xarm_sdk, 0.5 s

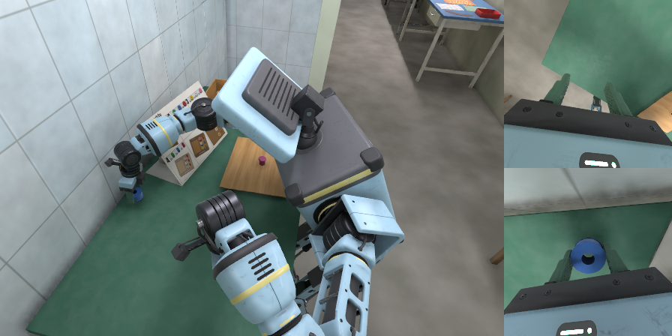R 696 -205 49, 13 -2 -99, -23 -97 -1, 55. L 382 286 283, 0 1 -100, 1 -100 -1, 65. Base. Camera 391 613 912, -14 -72 -68, -99 16 3
right.set_servo_cartesian([696.1, -205.1, 48.9, -179.3, -7.5, -13.3])
right.set_gripper_position(422)
left.set_servo_cartesian([382.1, 285.6, 283.2, -179.6, -0.2, 0.6])
left.set_gripper_position(499)
base.move(0.0, 0.0, 0.0)

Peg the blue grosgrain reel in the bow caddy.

right.set_servo_cartesian([640.3, -178.8, 106.6, -179.4, -7.4, -13.3])
right.set_gripper_position(390)
left.set_servo_cartesian([381.9, 285.6, 283.3, -179.6, -0.3, 0.6])
base.move(0.0, -0.1, 0.0)
